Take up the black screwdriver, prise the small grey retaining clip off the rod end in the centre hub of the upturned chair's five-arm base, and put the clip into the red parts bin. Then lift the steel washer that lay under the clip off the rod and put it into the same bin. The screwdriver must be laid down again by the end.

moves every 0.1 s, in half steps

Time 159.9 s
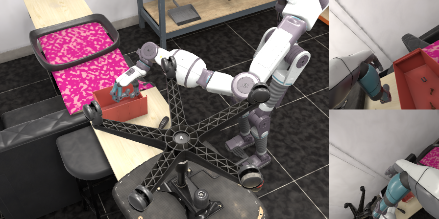C545 R488662641500533406404526509119t521486652i530630654m506630655e504715774 L445801565488597480581522554031t524478637i524406640m508445593e575761534

L513538475510512500500t501494497i501503496
L511546478511512498500t500496498i500503499
L507552483511512498500e529508484
L505552486514512498500i500502500
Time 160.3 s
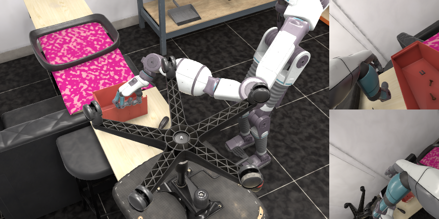C545 R488662641500533406404526509119t521486652i530630654m506630655e504715774 L448810561488598488586517549024t524473633i525411635m508445593e582763530

L501552491514512495500
L502556494512510494500t500498499i500503499m500500499
L499556494512508494500t500499500i500501500
L498556496513508492500
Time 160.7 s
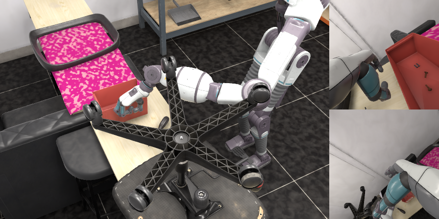C545 R488662641500533406404526509119t521486652i530630654m506630655e505715774 L448822560491600497590509543021t524471633i525414635m508445593e585765530

L498546496512508494500e499502502
L498534499508506496500i500499500m500500501
L501520498504502498500
hold
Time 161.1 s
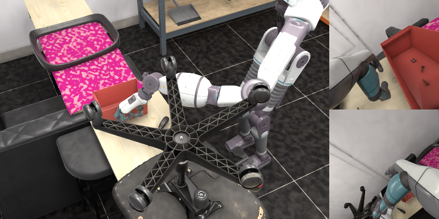C545 R488662641500533406404526509119t521486652i530630654m506630655e505715774 L448829560495600503592503540022t524471633i525412635m508445593e584766530

L500500500
hold
hold
L495508504501502498500
